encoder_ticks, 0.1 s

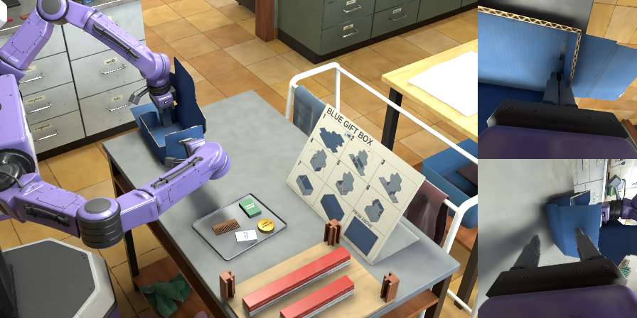R joints 104 57 72 90 -3 -77 30, 528 -154 71, -8 85 -53, -5 52 85, 66. L joints 135 14 39 93 -26 -69 71, 529 99 16, 8 1 -100, -9 100 0, 6. Torso joints 457. Base. Camera 203 -1449 1140, 27 73 -63, 93 -35 -1
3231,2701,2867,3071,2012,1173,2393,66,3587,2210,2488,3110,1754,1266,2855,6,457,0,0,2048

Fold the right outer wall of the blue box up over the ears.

3267,2632,2858,3096,1976,1248,2443,58,3563,2202,2481,3105,1739,1285,2848,0,456,0,0,2048
